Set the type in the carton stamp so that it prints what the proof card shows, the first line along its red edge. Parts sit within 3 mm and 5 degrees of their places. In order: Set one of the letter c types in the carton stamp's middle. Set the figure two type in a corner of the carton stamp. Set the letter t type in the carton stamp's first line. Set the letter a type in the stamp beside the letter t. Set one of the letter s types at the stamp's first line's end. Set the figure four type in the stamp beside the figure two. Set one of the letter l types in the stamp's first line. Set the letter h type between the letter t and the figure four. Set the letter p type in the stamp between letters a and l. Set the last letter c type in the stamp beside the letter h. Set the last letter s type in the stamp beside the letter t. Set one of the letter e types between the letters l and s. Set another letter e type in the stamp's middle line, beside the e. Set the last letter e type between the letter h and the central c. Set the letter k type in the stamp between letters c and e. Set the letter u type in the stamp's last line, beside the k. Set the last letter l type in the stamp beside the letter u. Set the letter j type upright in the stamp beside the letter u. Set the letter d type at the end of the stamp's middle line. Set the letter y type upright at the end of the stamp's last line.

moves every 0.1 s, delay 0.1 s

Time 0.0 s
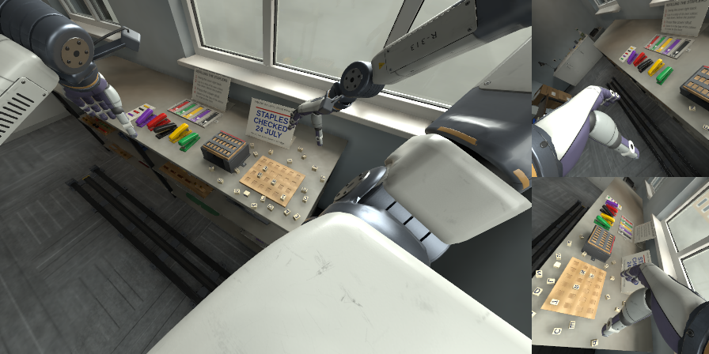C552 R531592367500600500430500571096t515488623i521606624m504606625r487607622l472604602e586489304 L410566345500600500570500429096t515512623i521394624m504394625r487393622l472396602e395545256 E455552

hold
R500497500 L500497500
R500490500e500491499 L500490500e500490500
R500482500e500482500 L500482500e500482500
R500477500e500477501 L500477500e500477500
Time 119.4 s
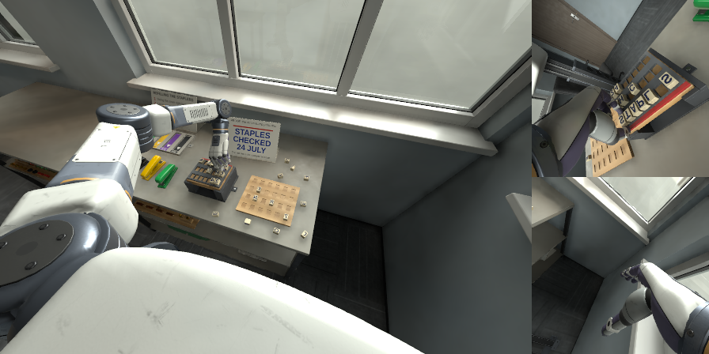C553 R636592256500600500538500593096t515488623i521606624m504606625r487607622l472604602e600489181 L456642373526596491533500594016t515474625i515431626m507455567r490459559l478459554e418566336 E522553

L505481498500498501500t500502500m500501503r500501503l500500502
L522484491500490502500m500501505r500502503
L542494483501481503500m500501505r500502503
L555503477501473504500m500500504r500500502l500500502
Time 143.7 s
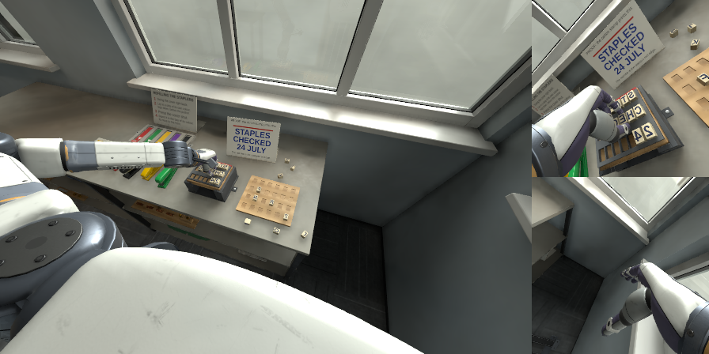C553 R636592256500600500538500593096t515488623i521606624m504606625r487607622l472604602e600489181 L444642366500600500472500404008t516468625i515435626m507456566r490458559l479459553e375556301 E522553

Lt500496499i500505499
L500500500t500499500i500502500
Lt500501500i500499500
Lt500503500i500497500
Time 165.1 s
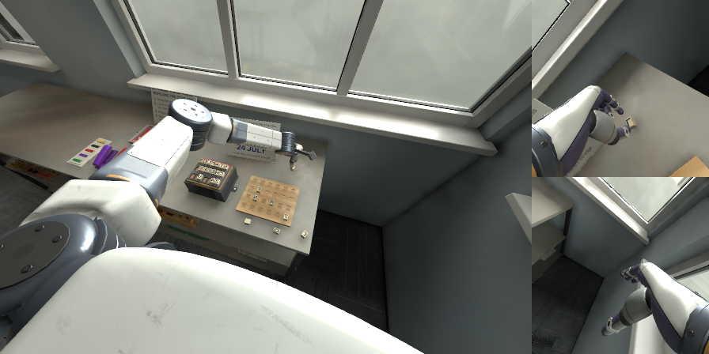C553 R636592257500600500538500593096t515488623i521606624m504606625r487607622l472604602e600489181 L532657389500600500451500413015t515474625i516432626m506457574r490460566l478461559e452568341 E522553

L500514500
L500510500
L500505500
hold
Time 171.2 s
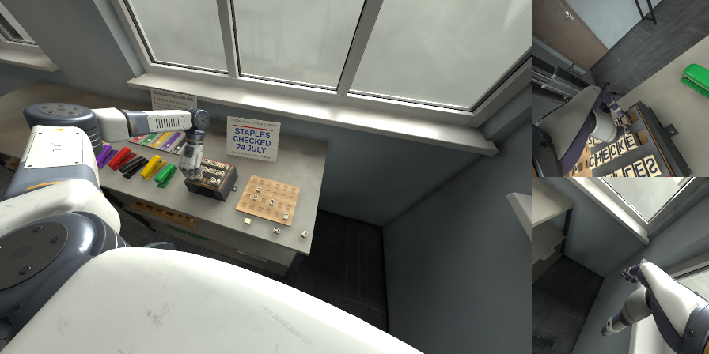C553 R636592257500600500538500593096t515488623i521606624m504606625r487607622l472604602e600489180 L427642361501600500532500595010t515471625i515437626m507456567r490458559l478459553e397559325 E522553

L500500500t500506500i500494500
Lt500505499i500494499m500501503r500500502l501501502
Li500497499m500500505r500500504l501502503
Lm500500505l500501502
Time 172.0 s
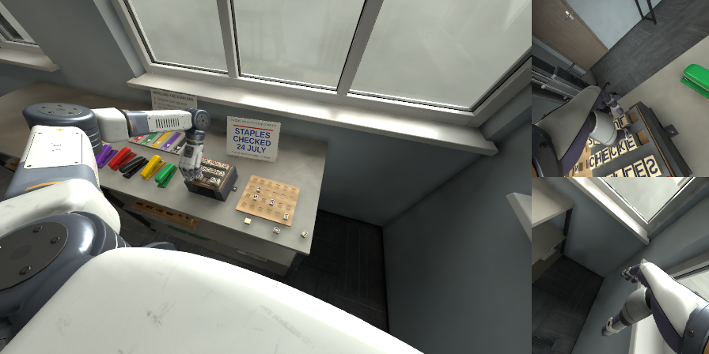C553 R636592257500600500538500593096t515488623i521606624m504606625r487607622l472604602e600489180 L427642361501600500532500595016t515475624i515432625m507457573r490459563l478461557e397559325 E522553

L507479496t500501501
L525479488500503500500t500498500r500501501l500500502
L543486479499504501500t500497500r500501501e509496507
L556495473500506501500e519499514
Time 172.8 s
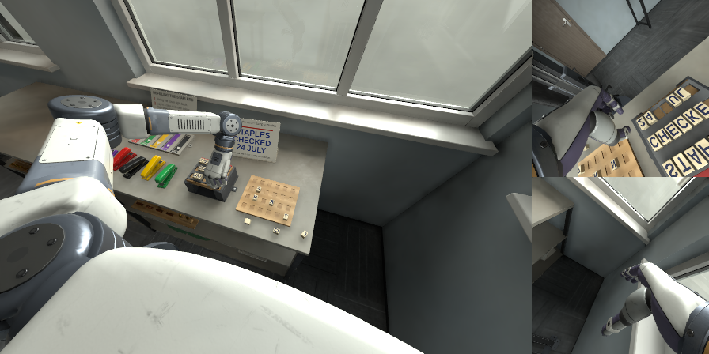C553 R636592256500600500538500593096t515488623i521606624m504606625r487607622l472604602e600489181 L458636345500600500543500590015t515474624i515432625m507457574r490460566l479461560e405558331 E522553

L560511471500508499500
L560511471500508500500e551512517
L561511471500509500500e556511515
L560510471500509499500e557514510
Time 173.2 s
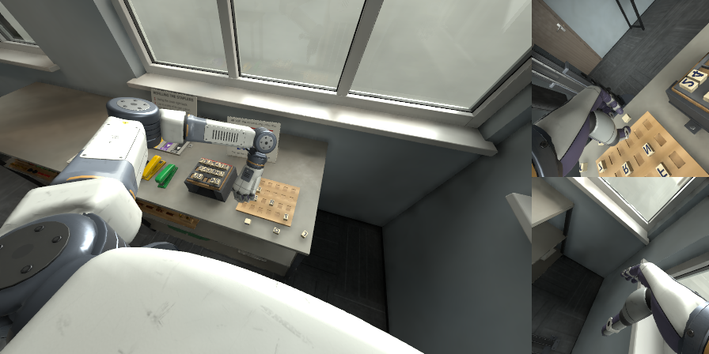C553 R636592256500600500538500593096t515488623i521606624m504606625r487607622l472604602e600489181 L483641333499600500553500585015t515474624i515432625m507457574r490460566l479461560e424564338 E522553

L560510471499508499500e558517505
L560511470500507499500e561515501
L559511471500507500500e562514496
L560512471500507500500e564514491
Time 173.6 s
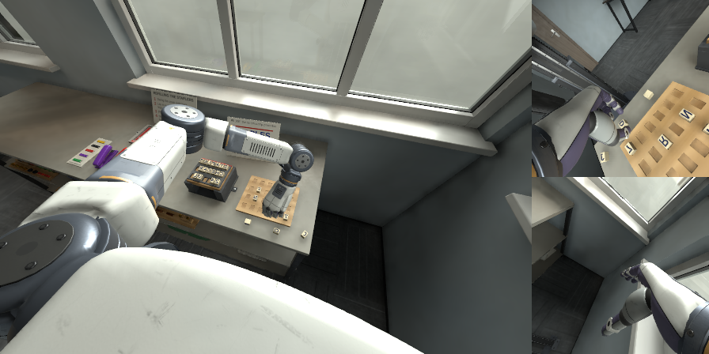C553 R636593256500600500538500593096t515488623i521606624m504606625r487607622l472604602e600489181 L508645321500600500563500578015t515474624i515432625m507457574r490460566l479461560e448570341 E522553

L557512472500507499500e561514486
L551513474500505499500e554513483
L541513479500504499500
L525515488
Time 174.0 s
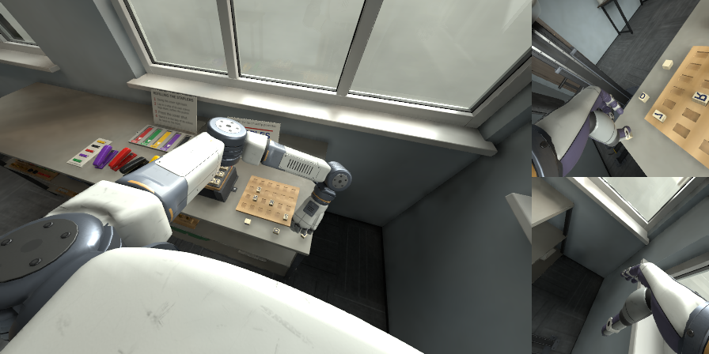C553 R636593257500600500538500593096t515488623i521606624m504606625r487607622l472604602e600488181 L530651310499600500569501572015t515474624i515432625m507457574r490460566l479461560e473576336 E522553

L512514495
L504509499
L501503499
hold
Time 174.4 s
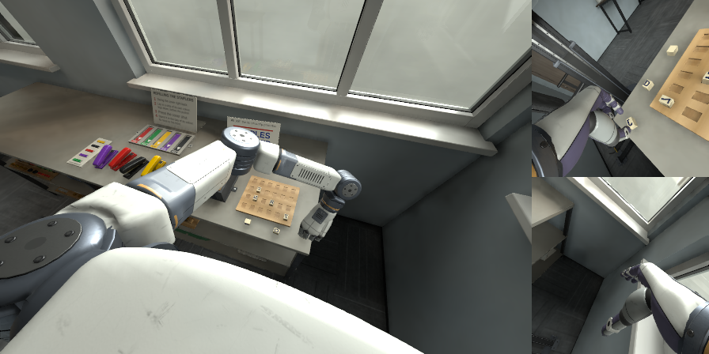C553 R636592256500600500538500593096t515488623i521606624m504606625r487607622l472604602e600489181 L535655308500600500570500571015t515474624i515432625m507457574r490460566l479461560e481580331 E522553

hold
L500510500500499500500t500501500i500499500
L499520500500498500500
L499522500500498500500
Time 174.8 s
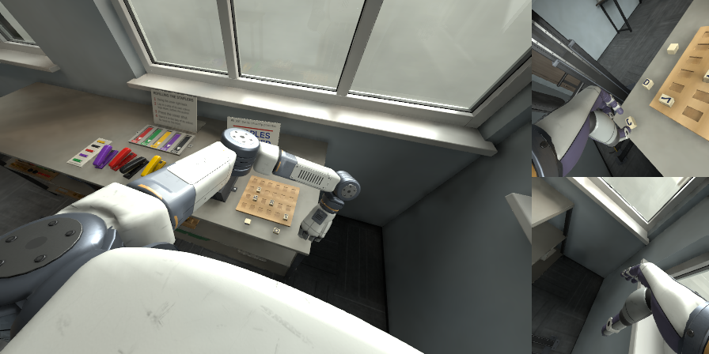C553 R636592257500600500538500593096t515488623i521606624m504606625r487607622l472604602e600489181 L535658308500600500569500572016t515475624i515431625m507457574r490460566l479461560e481580331 E522553

L500515500
L500508500
L500503500
hold
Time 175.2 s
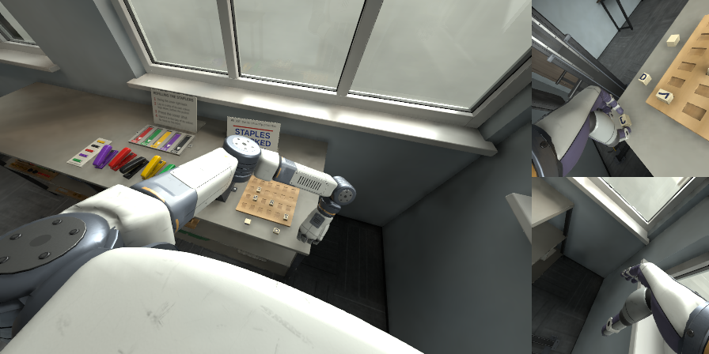C553 R636592257500600500538500593096t515488623i521606624m504606625r487607622l472604602e600489181 L535663307500600500568500573017t515475624i515431625m507457574r490460566l479461560e482584329 E522553

hold
Lt500496500i500504500
hold
Lt500496500i500504500
Lt500496500i500504500
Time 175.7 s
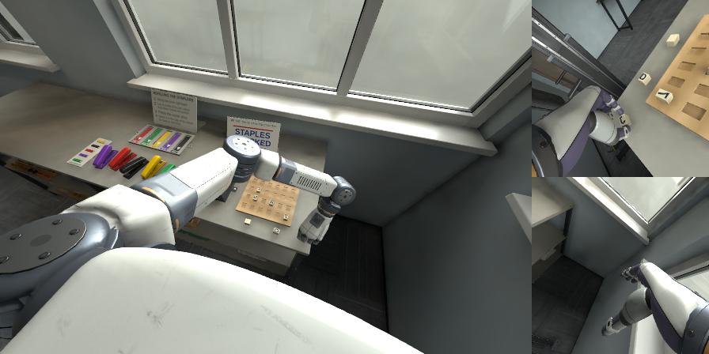C553 R636592256500600500538500593096t515488623i521606624m504606625r487607622l472604602e600489181 L535663307500600500568500573012t515472624i516434625m507457574r490460566l479461560e482584329 E522553

Li500504500
Lt500501500i500501500
Lt500497499i500504499m500500499r500500499l500500499
Lt500495498i500505498m500500497r500500497l500500497
L499499500500499500500t501493499i501506499
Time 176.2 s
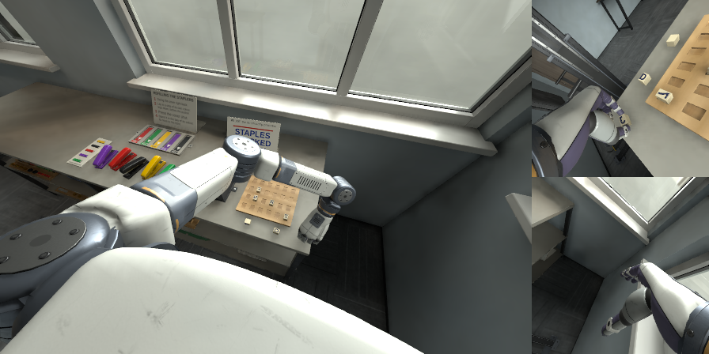C553 R636592256500600500538500593096t515488623i521606624m504606625r487607622l472604602e600489181 L535663308500600500568500573009t515471624i515437625m507457573r490460565l479461559e482584329 E522553

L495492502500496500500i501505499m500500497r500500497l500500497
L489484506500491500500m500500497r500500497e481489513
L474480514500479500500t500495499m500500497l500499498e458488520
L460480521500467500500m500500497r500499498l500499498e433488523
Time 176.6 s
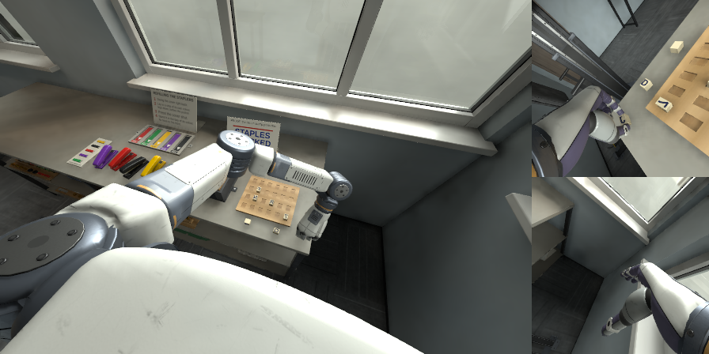C553 R636592257500600500538500593096t515488623i521606624m504606625r487607622l472604602e600489181 L532659309500600500561500579008t515470624i516437626m507457569r490460561l479461556e478582332 E522553

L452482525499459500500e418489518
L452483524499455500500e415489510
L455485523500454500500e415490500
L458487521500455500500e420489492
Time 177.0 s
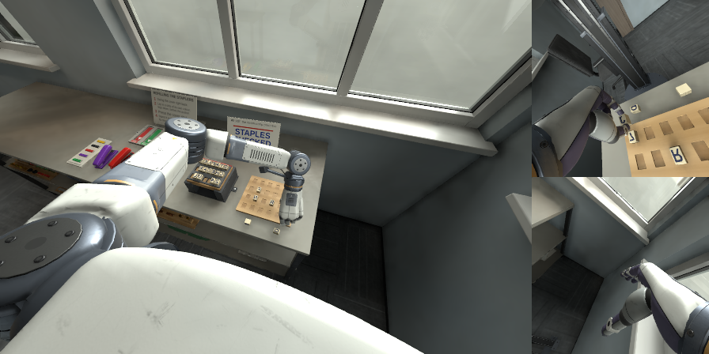C553 R636592256500600500538500593096t515488623i521606624m504606625r487607622l472604602e600489180 L513651319500600500506500600008t515470624i516437626m507457567r490459560l478460554e448577339 E522553

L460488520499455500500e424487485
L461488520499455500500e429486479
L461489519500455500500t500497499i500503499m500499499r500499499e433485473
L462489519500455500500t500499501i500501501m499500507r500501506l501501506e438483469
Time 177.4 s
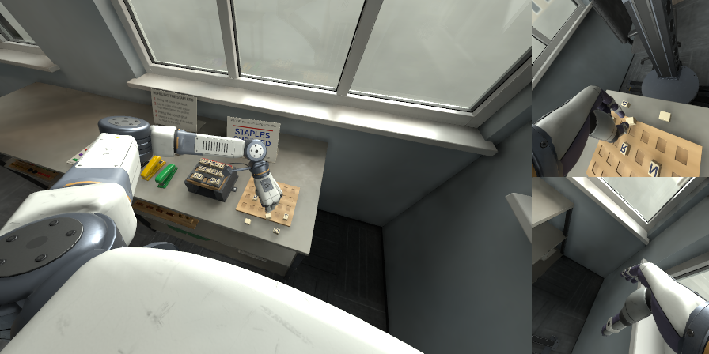C553 R636592256500600500538500593096t515488623i521606624m504606625r487607622l472604602e600489180 L497646327500600500445500583001t515465623i516441624m507457567r490459560l478460554e416572333 E522553

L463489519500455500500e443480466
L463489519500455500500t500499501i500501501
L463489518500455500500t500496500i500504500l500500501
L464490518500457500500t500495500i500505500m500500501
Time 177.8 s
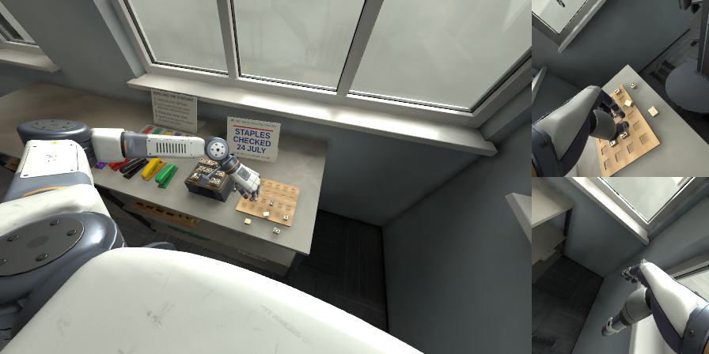C553 R636592256500600500538500593096t515488623i521606624m504606625r487607622l472604602e600489181 L481642335500600500406500533000t515464624i516443625m506457574r490460566l479461560e392565320 E522553

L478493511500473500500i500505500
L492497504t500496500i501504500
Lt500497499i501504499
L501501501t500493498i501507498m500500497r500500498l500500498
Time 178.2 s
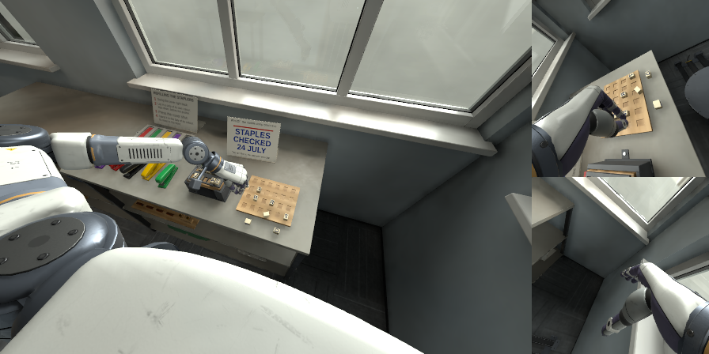C553 R636592257500600500538500593096t515488623i521606624m504606625r487607622l472604602e600489181 L474639339500600500400500502000t515460625i517447626m506457574r490460566l479461560e382560310 E522553

L503501498502499500500t500494498
L509504493507498500500t500502500i500498500m500500499l500500499
L515506489512497501500t500512500i499488500m500500502r500500501l500500501
L519507487514497501500t500515500i498483500r500500502
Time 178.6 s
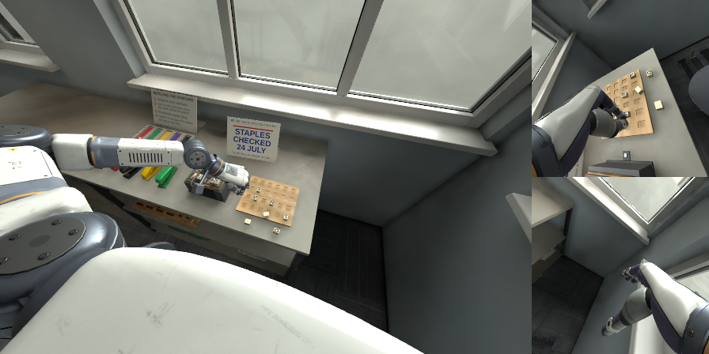C553 R636592257500600500538500593096t515488623i521606624m504606625r487607622l472604602e600489181 L476641338499600506400499500000t515461625i517448626m506457572r490460564l479461558e382560310 E522553

L519507487516496500500
L518507488517496500500e505520501
L518506488518495501500e507529500
L521508487520495501500e513541500
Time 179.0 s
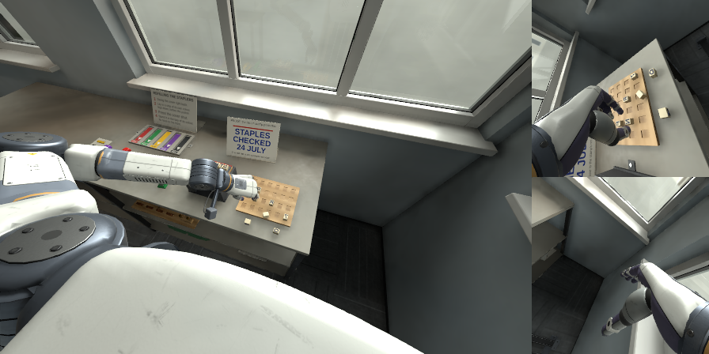C553 R636592256500600500538500593096t515488623i521606624m504606625r487607622l472604602e600489181 L483643333497596528400499494015t515474624i515432626m506457574r490460566l479461559e383565311 E522553

L524509486523494502500e519554497
L526511485526493503500e525567490
L527514485526493503500e534570485
L527518484526493504500
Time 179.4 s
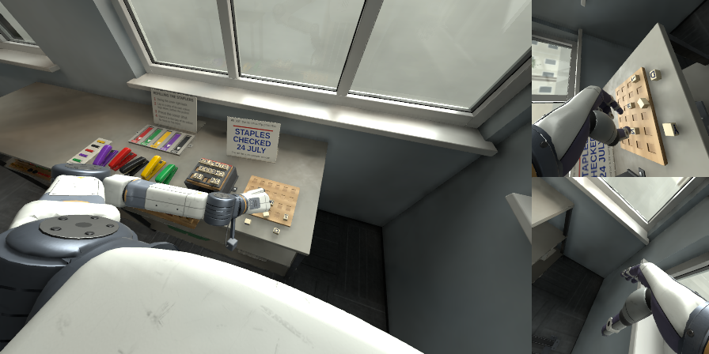C553 R636592256500600500538500593096t515488623i521606624m504606625r487607622l472604602e600489181 L493647328491582556401499485016t515475624i515432626m506457574r490460566l479461559e391586310 E522553

L521518487520495504500
L511516492511497502500
L503511498
hold
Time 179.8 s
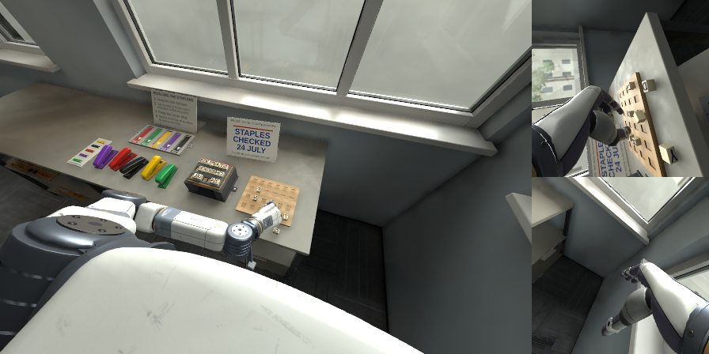C553 R636592257500600500538500593096t515488623i521606624m504606625r487607622l472604602e600489181 L499653325484567572402500478016t515475624i515432626m506457574r490460566l479461559e403606304 E522553

hold
hold
L500511500500502500500
L500520500500503500500
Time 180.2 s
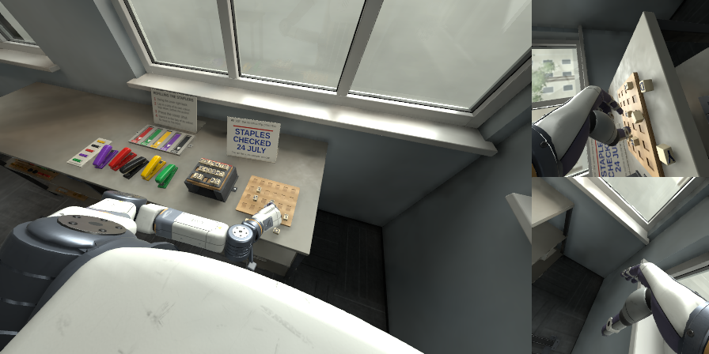C553 R636592256500600500538500593096t515488623i521606624m504606625r487607622l472604602e600489181 L500654325485567573402500479016t515475624i515432626m506457574r490460566l479461559e404607303 E522553

L500522500
L500516499
L500509499
hold
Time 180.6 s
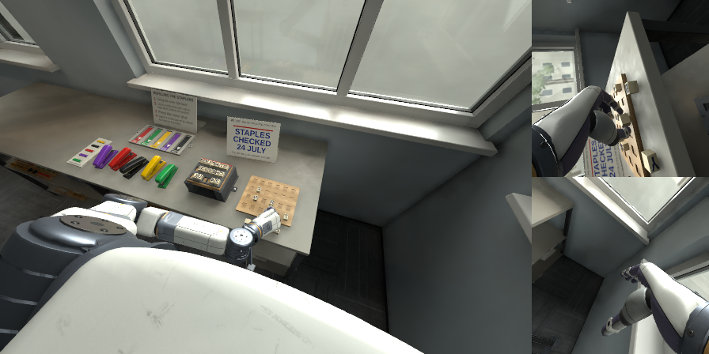C553 R636592256500600500538500593096t515488623i521606624m504606625r487607622l472604602e600489181 L500661324486567573402500481016t515475624i515432626m506457574r490460566l479461559e404608302 E522553

hold
hold
Lt500494500i500506500
hold
Lt500494500i501507500
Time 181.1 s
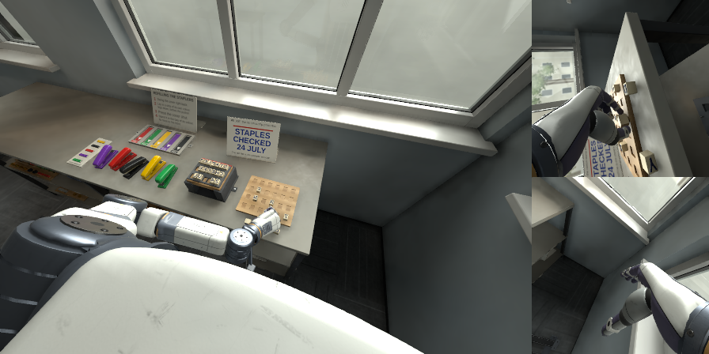C553 R636592256500600500538500593096t515488623i521606624m504606625r487607622l472604602e600489181 L500662324486567573402500481012t515472625i515434626m506457574r490460566l479461559e404608301 E522553

Lt500498500i500503500
Lt500496499i501506498
Lt501494498i501507497m500500497r500500497l500500498
L499496503499500500500t500492498i501508498
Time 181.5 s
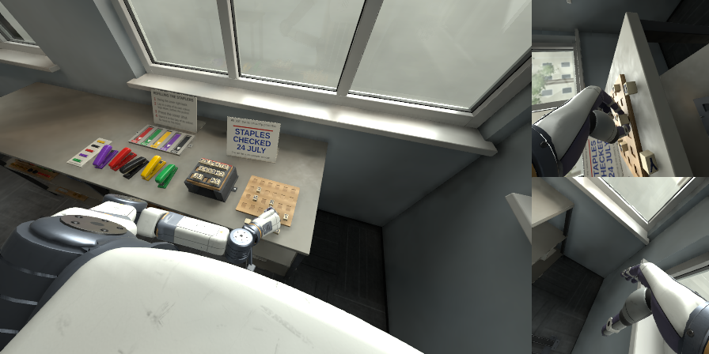C553 R636592256500600500538500593096t515488623i521606624m504606625r487607622l472604602e600489181 L500662324486567573402500481009t515471625i515437626m506457574r490460566l479461559e404608301 E522553

L497488508496499499500t501492498m500500497r500500497l501500497
L493482521490497498500m500500497r500500497
L487480537481494496500m500500497l501499498e484463524
L483481549475492494500
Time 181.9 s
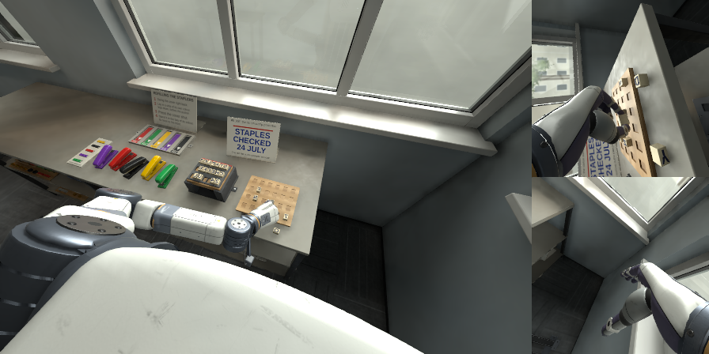C553 R636592257500600500538500593096t515488623i521606624m504606625r487607622l472604602e600489181 L498657330486574566402500478008t515470624i515438626m506456570r491460561l479461556e401604304 E522553

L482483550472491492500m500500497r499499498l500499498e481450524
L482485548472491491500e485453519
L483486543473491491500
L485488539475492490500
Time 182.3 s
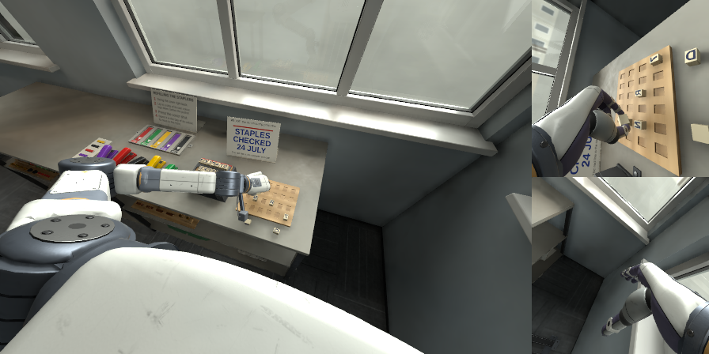C553 R636592256500600500538500593096t515488623i521606624m504606625r487607622l472604602e600489181 L490651349489594531406500467008t515470624i515438626m506456566r490459559l479459554e394585314 E522553

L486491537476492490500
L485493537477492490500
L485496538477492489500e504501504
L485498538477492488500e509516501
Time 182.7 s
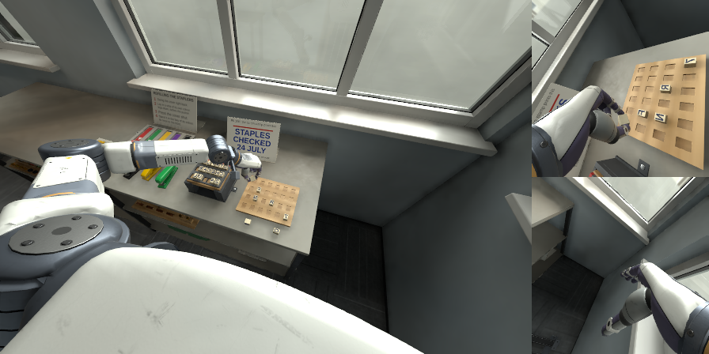C553 R636593256500600500538500593096t515488623i521606624m504606625r487607622l472604602e600489181 L485648363500600498410499456008t515470624i515438626m506456566r490459559l479459554e393575318 E522553

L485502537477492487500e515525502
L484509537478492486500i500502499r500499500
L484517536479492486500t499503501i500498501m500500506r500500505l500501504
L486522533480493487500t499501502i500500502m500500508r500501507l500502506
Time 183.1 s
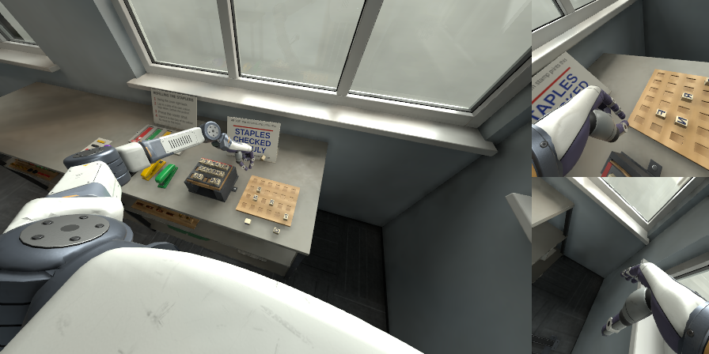C553 R636592257500600500538500593096t515488623i521606624m504606625r487607622l472604602e600489181 L479650378521592468416500446000t516463623i516445624m506456566r490459559l479459554e399583319 E522553

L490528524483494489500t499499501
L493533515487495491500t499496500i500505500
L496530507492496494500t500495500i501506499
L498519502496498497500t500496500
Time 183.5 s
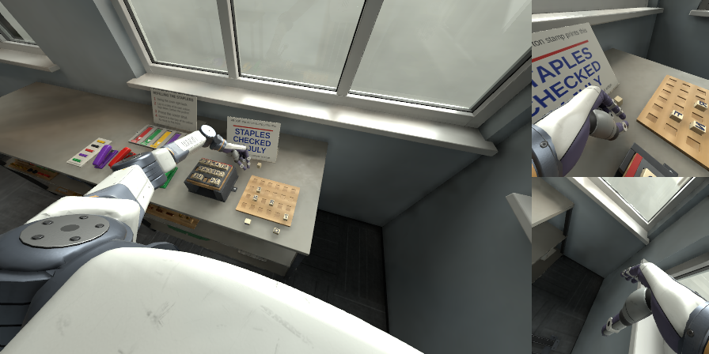C553 R636592256500600500538500593096t515488623i521606624m504606625r487607622l472604602e600489181 L476660386537579451420500440000t515462624i516446626m506456574r490460566l478461560e416593324 E522553

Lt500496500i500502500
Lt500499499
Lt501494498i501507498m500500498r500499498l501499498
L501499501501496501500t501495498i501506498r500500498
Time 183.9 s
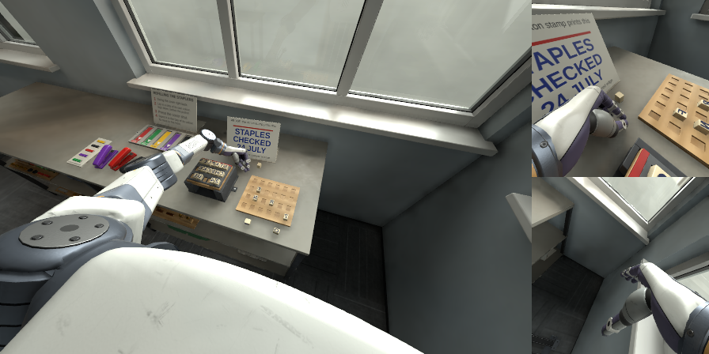C553 R636592256500600500538500593096t515488623i521606624m504606625r487607622l472604602e600489181 L476663386539577449421500439000t515460624i516448626m506456574r490460566l478461560e422595325 E522553

L504495501503489503500t501501500i500498500m500500499r500500499l500500499
L505492501505482505500t500509500i498485501m500500501r500500501l500500501
L506490500506477507500t500511500i498482501m500500502r500500502
L506490501507475508500i499487499e461478489
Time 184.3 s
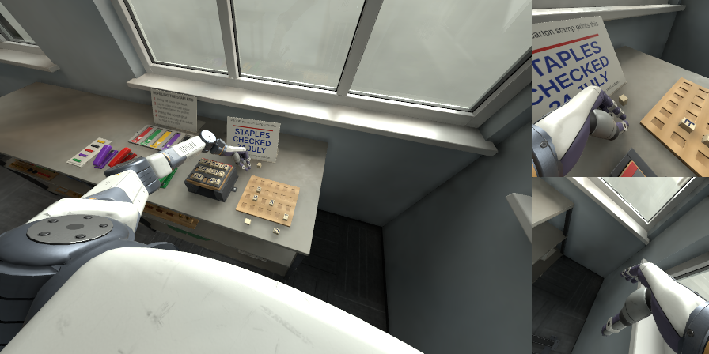C553 R636592256500600500538500593096t515488623i521606624m504606625r487607622l472604602e600489180 L477662387543581460433499426001t515465624i516442627m506456573r490460565l479461559e412595321 E522553

L507491501506476508500i500496499e471470498
L506493501505479507500e482471503
L506495500503483506500e491480504
L504495500502485505500
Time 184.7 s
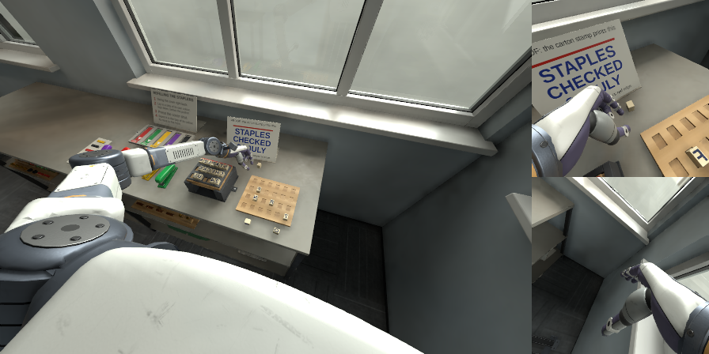C553 R636592257500600500538500593096t515488623i521606624m504606625r487607622l472604602e600489181 L480659388542589481459500409012t515472624i516435625m506456574r490460566l479461559e399584319 E522553

L504495500501485505500
L504495501502484506500
L506495501502479509500
L508493503501472512500
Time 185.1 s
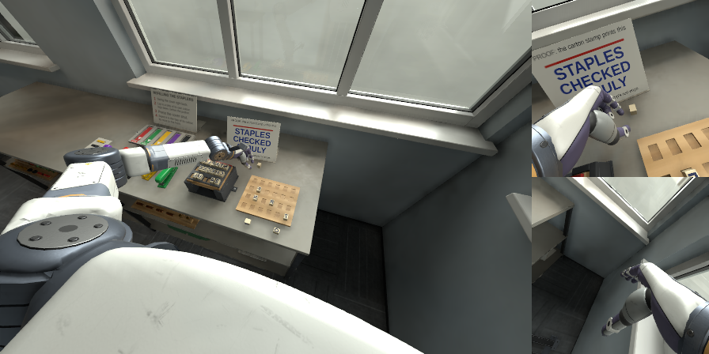C553 R636592257500600500538500593096t515488623i521606624m504606625r487607622l472604602e600489181 L481657388538592492480500402012t515472624i516435625m506456574r490460566l479461559e398582319 E522553

L510491504500466514500
L510490505499463515500e540518516
L512490505497461516500e553515522
L512490507494460516500e564511525
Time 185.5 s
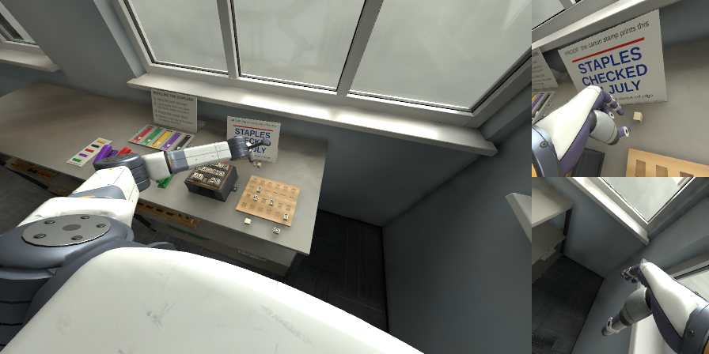C553 R636592257500600500538500593096t515488623i521606624m504606625r487607622l472604602e600489181 L485653390520598505527500404012t515472624i516435625m506456574r490460566l479461559e408591321 E522553

L513492507491460515500
L514493508489460514500
L514497507487462513500
L511505505487466510500
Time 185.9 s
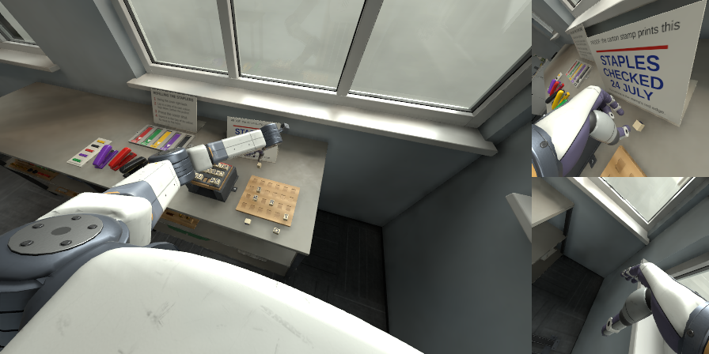C553 R636592256500600500538500593096t515488623i521606624m504606625r487607622l472604602e600489181 L489650393499600498575500433012t515472624i516435625m506456574r490460566l479461559e435594330 E522553

L507511503489473507500
L503513500493483504500
L501510499497492502500
hold
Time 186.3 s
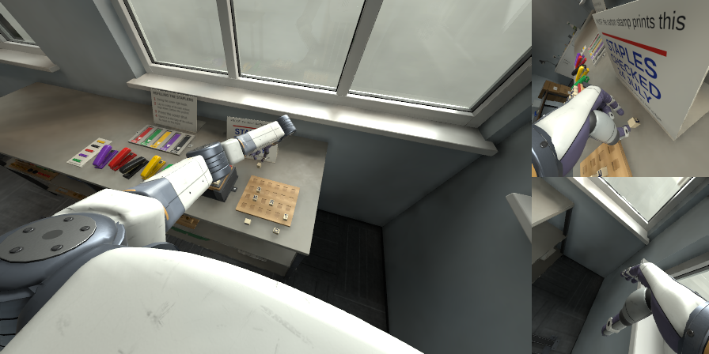C553 R636592256500600500538500593096t515488623i521606624m504606625r487607622l472604602e600489181 L491654394494599484592500461012t515472624i516435625m506456574r490460566l479461559e460591332 E522553

hold
hold
L500501500
hold
hold
